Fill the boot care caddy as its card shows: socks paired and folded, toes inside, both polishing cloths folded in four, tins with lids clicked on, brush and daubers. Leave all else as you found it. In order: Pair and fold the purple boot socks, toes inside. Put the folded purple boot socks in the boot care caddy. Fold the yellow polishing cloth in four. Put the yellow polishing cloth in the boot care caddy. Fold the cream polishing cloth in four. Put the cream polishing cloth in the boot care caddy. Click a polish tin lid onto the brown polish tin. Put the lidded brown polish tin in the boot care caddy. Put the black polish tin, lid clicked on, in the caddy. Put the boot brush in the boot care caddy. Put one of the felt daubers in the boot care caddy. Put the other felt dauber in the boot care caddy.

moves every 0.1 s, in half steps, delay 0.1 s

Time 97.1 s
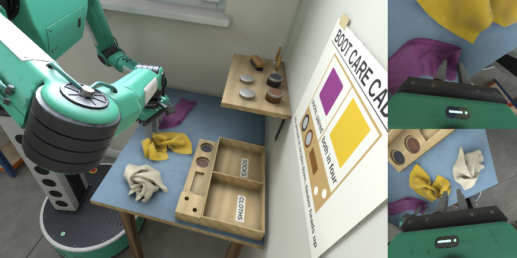C542 R474637393499600500446499416022e464553306 L468679459500600500408500460028e401628524

L497462501
L500454500
L499454502
L502466505500492500500
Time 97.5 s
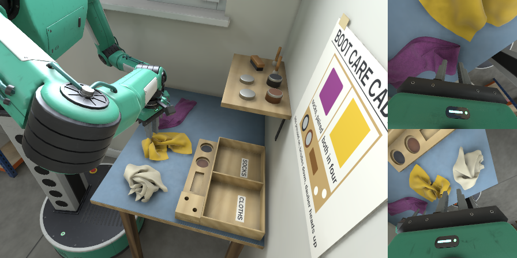C542 R474637393499600500446499416022e464553306 L468672459500600500408500460028e402628525

L505478510498486499504
L511486521498482499500
L520490533498480499508
L526492544499480497500
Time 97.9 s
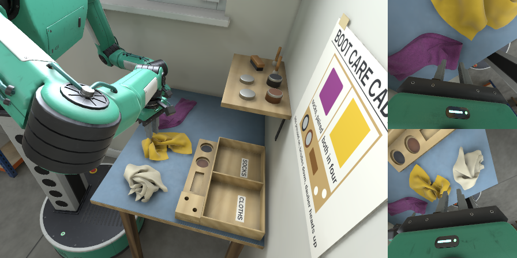C542 R474637393499600500446499416022e464553306 L470666462500600499412500452032e402628525

L532492550499480497504
L535492556498480499500
L536494558498480499504
L536494558499480497500
